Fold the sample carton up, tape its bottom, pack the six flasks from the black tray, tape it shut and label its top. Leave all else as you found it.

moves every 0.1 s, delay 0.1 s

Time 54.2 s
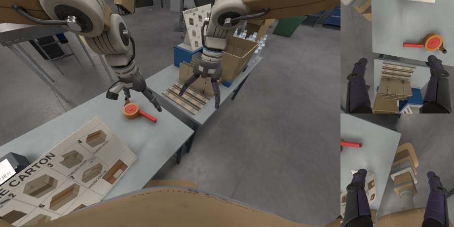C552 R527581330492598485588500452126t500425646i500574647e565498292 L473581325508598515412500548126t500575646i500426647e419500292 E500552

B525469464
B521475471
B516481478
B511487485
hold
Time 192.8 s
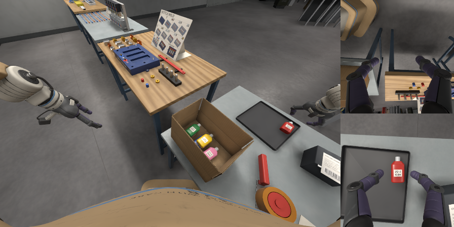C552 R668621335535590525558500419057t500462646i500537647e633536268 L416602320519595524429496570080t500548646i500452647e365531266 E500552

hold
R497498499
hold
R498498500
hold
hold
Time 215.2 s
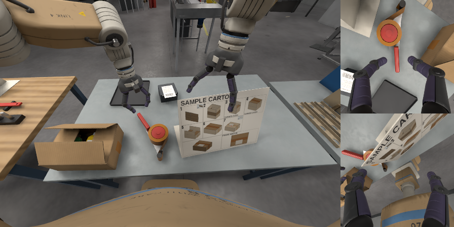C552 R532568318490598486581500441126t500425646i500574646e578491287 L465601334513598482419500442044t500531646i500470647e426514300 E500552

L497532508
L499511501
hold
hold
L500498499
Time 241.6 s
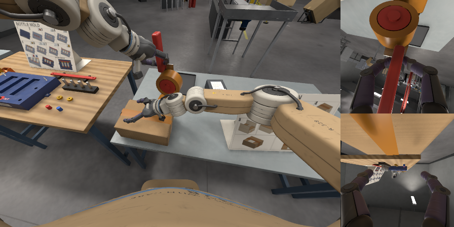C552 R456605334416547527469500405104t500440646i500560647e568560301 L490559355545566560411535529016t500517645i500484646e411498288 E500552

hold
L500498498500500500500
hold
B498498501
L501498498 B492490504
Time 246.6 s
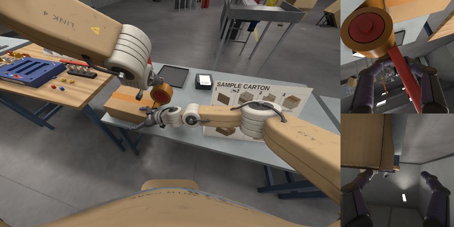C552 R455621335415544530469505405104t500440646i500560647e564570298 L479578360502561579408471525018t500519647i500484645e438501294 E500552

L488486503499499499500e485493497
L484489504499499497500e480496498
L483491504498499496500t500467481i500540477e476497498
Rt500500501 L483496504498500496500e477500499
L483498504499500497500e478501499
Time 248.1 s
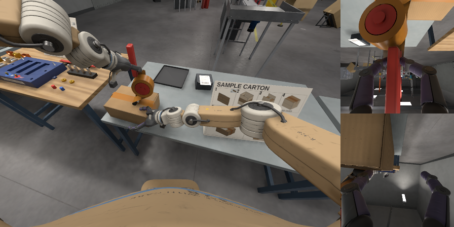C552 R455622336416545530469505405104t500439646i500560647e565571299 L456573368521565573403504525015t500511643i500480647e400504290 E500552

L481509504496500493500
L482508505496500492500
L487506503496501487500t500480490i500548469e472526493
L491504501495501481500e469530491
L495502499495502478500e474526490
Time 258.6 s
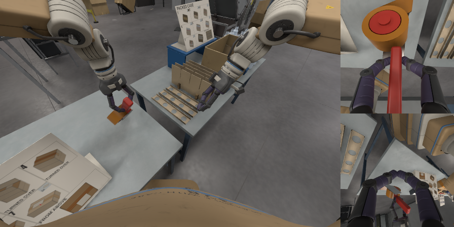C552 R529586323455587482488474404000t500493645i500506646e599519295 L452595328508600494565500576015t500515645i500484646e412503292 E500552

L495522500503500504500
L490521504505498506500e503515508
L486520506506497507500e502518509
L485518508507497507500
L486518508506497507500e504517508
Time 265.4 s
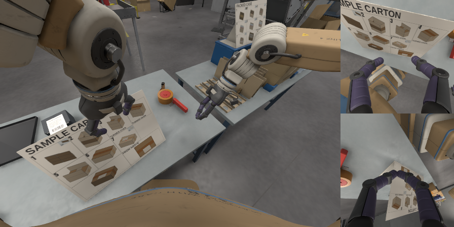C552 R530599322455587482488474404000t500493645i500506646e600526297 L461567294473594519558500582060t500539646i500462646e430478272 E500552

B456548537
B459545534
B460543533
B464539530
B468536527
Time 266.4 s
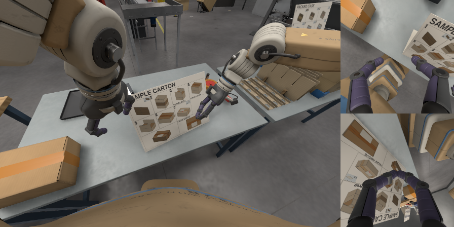C552 R530599323455588482488474404000t500493645i500506646e602526298 L461567294473594519558500582060t500539646i500462646e432478274 E500552

B496505504
hold
hold
hold
hold
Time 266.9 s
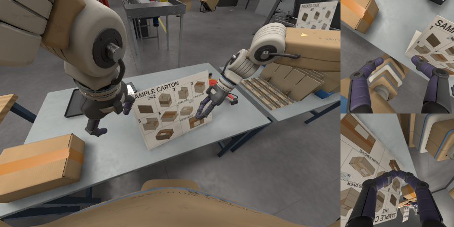C552 R529599323455587482488474404000t500493645i500506646e600526297 L461567294473594519558500582060t500539646i500462646e430478272 E500552

hold
hold
Rt500503499 L483506520506501498500t500495500i500505500e484502503
L466513540512501495500t500488500i500512500e469504504
L458516546514501493500t500488500e460509507
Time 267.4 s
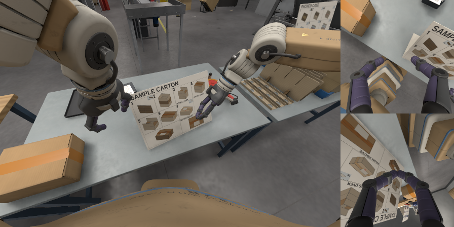C552 R529599323455587482488474404000t500493645i500506646e600526297 L456569300475594524558495581054t500536646i500465646e427478273 E500552

Ri500496498 L458516547515501493500t500493499i500511498e456517511
L461517547516501492500t500497500i500503500e454525514
L463519548517501491500t500491498i500513497e450534515
Rt500502499 L467522550518500490500t500501501i500499501
L472525549518498489500t500502501
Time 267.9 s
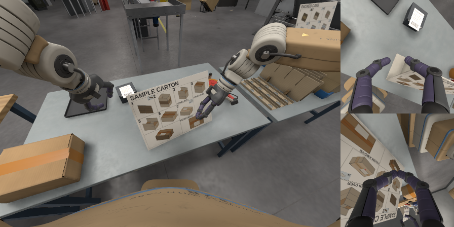C552 R530599323455587482488474404000t500493645i500506646e601526297 L436580327489587549556465575025t500522645i500480645e403489278 E500552

L477530550520496487500e453559511
L482533548521495486500e454571507
L486537543522494486500e462570501
L490539537522492485500e469572495
L495535529521492487500e477571492
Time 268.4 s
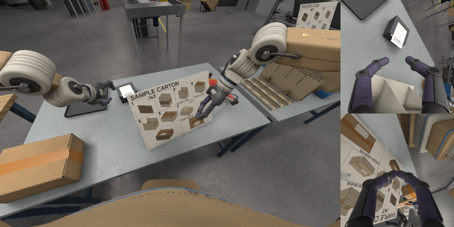C552 R530599322455587482488474404000t500493645i500506646e601526297 L428597353503566575537430560034t500526646i500475646e382519282 E500552

L498533523520492489500e488567493
L500530519518492489500e502560499
Ri500497499 L502530517518492489500e517558507
L506536518520491489500e535568512
L510540519523491489500e550579507
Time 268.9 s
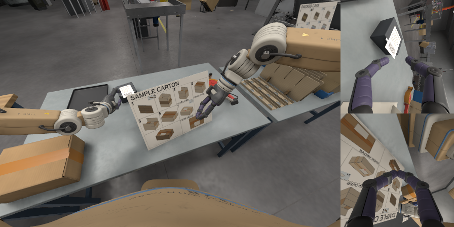C552 R530599322455587482488474404000t500493645i500506646e601526297 L428615366500539592513409539034t500526646i500475646e379552282 E500552

L511536514521492490500e553574499
L507520504513495494500
hold
L502499498
hold
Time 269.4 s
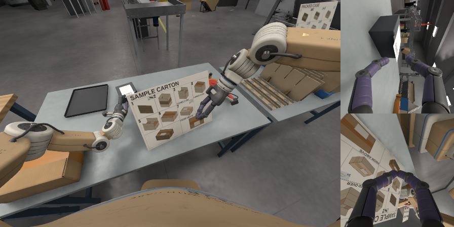C552 R530599322455587482488474404000t500493645i500506646e601526297 L431627372495518598499402518034t500526646i500475646e396578283 E500552

L501500504t500495500i500505500
L502502514
L503503520t500495500
L502503517t500499500i500501500
L500502513t500496499i500506499
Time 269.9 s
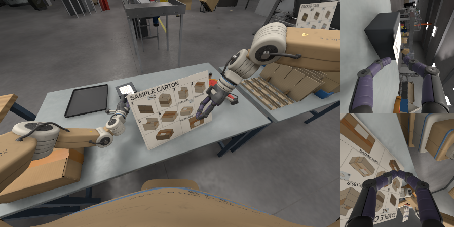C552 R530599322455587482488474404000t500493645i500506646e601526297 L432629378494517598499401517025t500520646i500479646e400579284 E500552

L499501511t500499500i500501500
L500501510t500495499i500507498
L500501511t500499500i500501500
L499501509t500496499i500507498
L500500504t500502501i500498502
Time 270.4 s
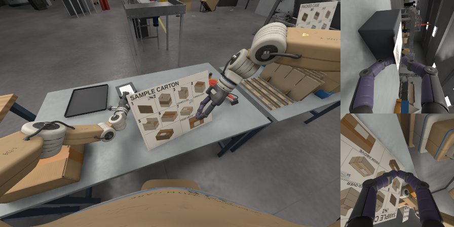C552 R530599322455587482488474404000t500493645i500506646e601526297 L431630385495517598499401517016t500517645i500484645e404580285 E500552

Lt500497501i500502501
Lt500497501i500502501
Lt500495500i500505500
Lt500495500i500505500
Lt500495500i500505500
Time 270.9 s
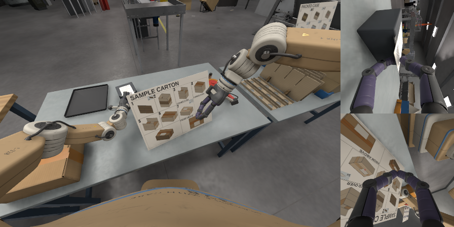C552 R530599322455587482488474404000t500493645i500506646e601526297 L431631386495518598499402518008t500512646i500488646e405581286 E500552

Lt500495500i500505500
Lt500495500i500505500
Lt500499499i500501499
Lt500496497i500506497
Lt500492495i500511494
Lt500489495i500514493
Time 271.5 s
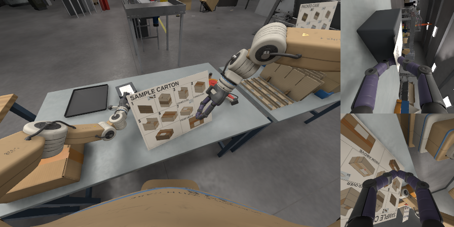C552 R530599322455587482488474404000t500493645i500506646e601526297 L431630386495518598499402517000t500508646i500493646e405581286 E500552

hold
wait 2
R500498498 L500496498
R500496498 L500490498
R499495498 L500484498
R499494498 L500480498
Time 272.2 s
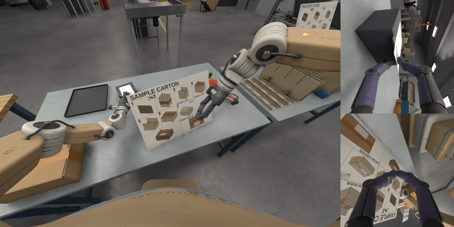C552 R529598322455587482488474404000t500493645i500506646e601526296 L431628386494518598499402518000t500506645i500494645e403579286 E500552

R499494498500501500500 L500477498
R499495498 L501473499
R499495498 L506466501501505501500
R500495498 L515455503503515503500
R500494498i500496499 L524446503505523504500
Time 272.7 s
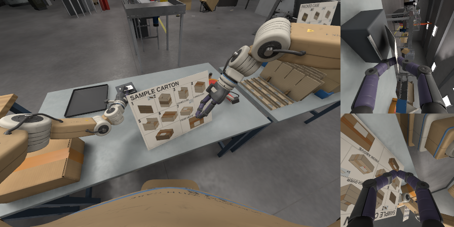C552 R529596322455587482487474404000t500493645i500506646e601525296 L432616386497517598500402517000t500506645i500494645e397572287 E500552

R499494498 L529444503505528505500e479461503
R499495498i500496498 L532442500506531505500e482458503
R499495498500501500500 L533446493505531506500e485463500
R500494497 L535446487505532506500e489465500
R500494497 L535447482504533506500
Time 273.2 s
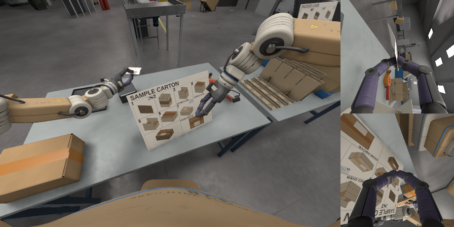C552 R528594321455587482486474404000t500493645i500506646e601524296 L449588386542510590515401504000t500506645i500494645e385552287 E500552

R499495498 L534451477503532507500
R499494498 L534453470503532507500
R500494498 L534458465503532507500
R500495498 L534462461502532507500
R499495498500501500500 L534466456500532508500
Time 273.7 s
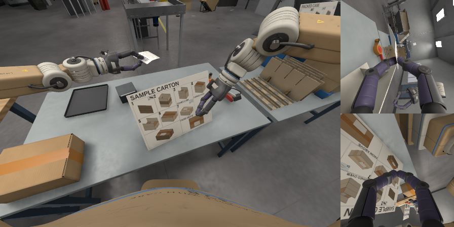C552 R528592321455587483486474405000t500493645i500506646e601523296 L468563372584513553524404486000t500506645i500494645e383535287 E500552

R499494498 L533471451499532509500
R500494497 L530477448498531509500
R500495497 L528483444496532509500
R500495498 L525489441494532510500
R500494498 L522494440492530510500
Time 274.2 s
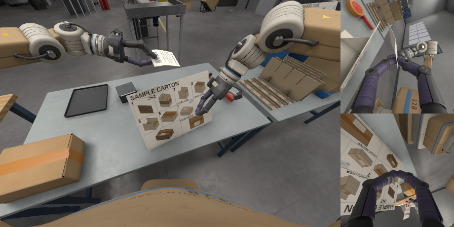C552 R527589320455587483485474405000t500493645i500506646e601521295 L486550342596529495526407473000t500506645i500494645e392520291 E500552

R499494498501501500500 L519498438490529510500
R499495498 L515502438487529510500
R499495498i500497499 L511503447488524509500
L505501471493513506500
hold
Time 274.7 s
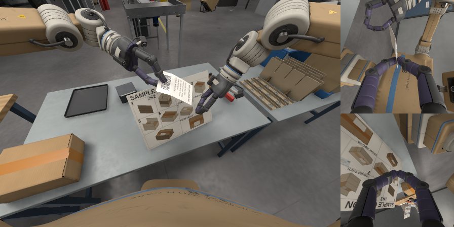C552 R527587320455588484484474405000t500493645i500506646e601520295 L493550313578537450529407477000t500506645i500494645e401517294 E500552

L500499498
hold
hold
hold
L499499498
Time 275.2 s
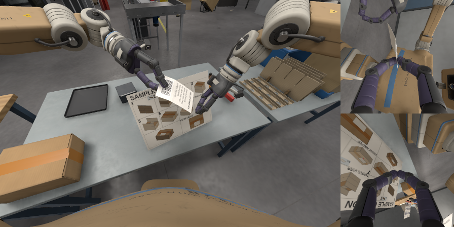C552 R527587320455588484484474405000t500493645i500506646e601520295 L494550311575538446530407478000t500506645i500494645e402517295 E500552

hold
hold
hold
B500502501
B498507504
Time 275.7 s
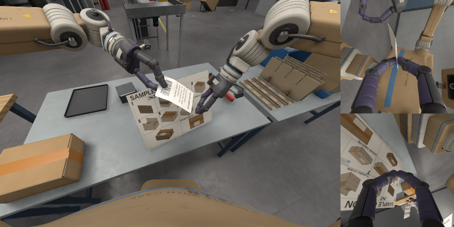C552 R527587320454588484484474405000t500493645i500506646e601520295 L494550311575538446531407478000t500506645i500494645e402517295 E500552

B496514510
B495523516
B493532521
B491539526
B489547531
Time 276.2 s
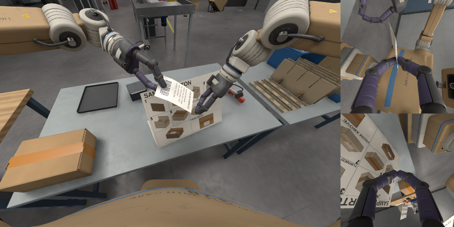C552 R526587320454588484484474405000t500493645i500506646e603520294 L493550311575538446531407478000t500506645i500494645e404517296 E500552

B488552535
B486556537
B485561540
B485563542
B483566544
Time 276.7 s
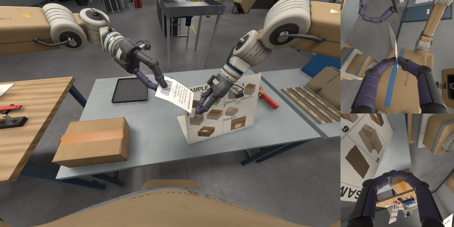C552 R527587320454587484485474405000t500493645i500506646e605520294 L493550311575538446531407478000t500506645i500494645e406517297 E500552

B484564543
B484565543
B484563542
B486558539
B487555536
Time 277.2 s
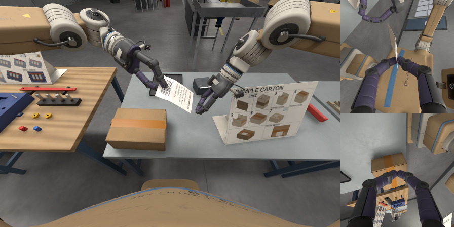C552 R527587320455588484484474405000t500493645i500506646e601520295 L494550311575538446530407478000t500506645i500494645e402517295 E500552

B488548531
B490541527
B492534523
B494525517
B496518512
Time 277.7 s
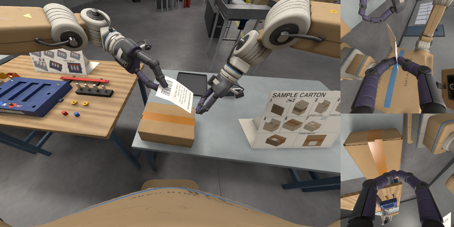C552 R527587320455588484484474405000t500493645i500506646e604520295 L494550311575538446530407478000t500506645i500494645e405517296 E500552

B498509506
hold
hold
hold
hold
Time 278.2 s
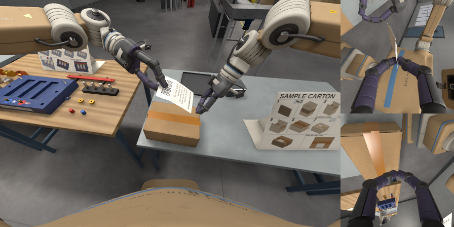C552 R527587320454588484484474405000t500493645i500506646e601520295 L494550311575538446531407478000t500506645i500494645e402517295 E500552

R500504499 L499518506499500501500
R501511499 L501537515498500502500
R503514500500501500500 L502546519497501502500
R503513500 L502545518497500502500
R502512499500501500500 L502544516497500502500
